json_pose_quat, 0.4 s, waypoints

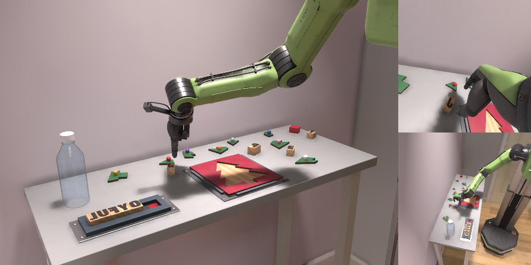R 347 -537 78, 5 -9 -99, -29 -96 7, 30, tips 15 16 124, 15 78 125, 7 44 74, -10 40 66. Base. Camera 566 496 491, -26 -91 -33, -96 28 -3
{"arm": {"position": [0.347, -0.537, 0.078], "rotation": [0.042, 0.988, -0.143, 0.031], "gripper": 0.030, "thumb": [0.015, 0.016, 0.124], "index": [0.015, 0.078, 0.125], "middle": [0.007, 0.044, 0.074], "ring": [-0.010, 0.040, 0.066]}, "base": [0.000, 0.000, 0.000]}

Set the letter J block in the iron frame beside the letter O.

{"arm": {"position": [0.349, -0.537, 0.078], "rotation": [0.043, 0.988, -0.143, 0.030], "ring": [-0.010, 0.040, 0.065]}, "base": [0.000, 0.000, 0.003]}
